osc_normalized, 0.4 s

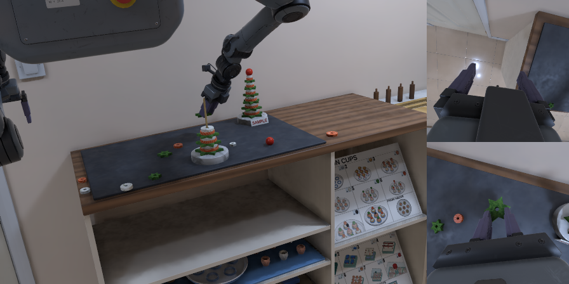R 579 -408 102, 51 27 -82, 48 -88 1, 30. L 512 227 210, 29 0 -96, 0 -100 0, 94. Base. Camera -824 73 513, 89 -31 -34, -36 -93 -10

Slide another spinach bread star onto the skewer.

[-0.440, 0.077, 0.378, 0.007, 0.004, 0.008, 0.45, 0.000, 0.000, 0.000, 0.000, 0.000, 0.000, -1.00, 0.000, 0.000, 0.000]
